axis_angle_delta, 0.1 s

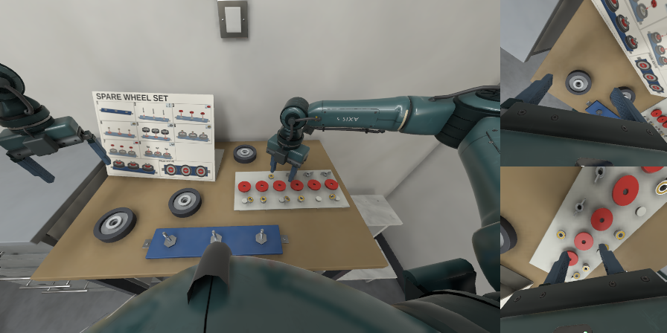R 458 -181 83, 0 1 -100, -74 -68 -1, 56. L 478 365 181, 0 -1 -100, 36 -93 1, 110. Base. Head -10 45. Camera 110 -14 482, 70 -12 -70, -17 -99 0

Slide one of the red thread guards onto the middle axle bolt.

right position: -0.1 0.1 -0.2; rotation: -0.96 -0.28 0.03 0.1
left position: 0.0 0.0 0.0
base: 0.0 0.0 0.0
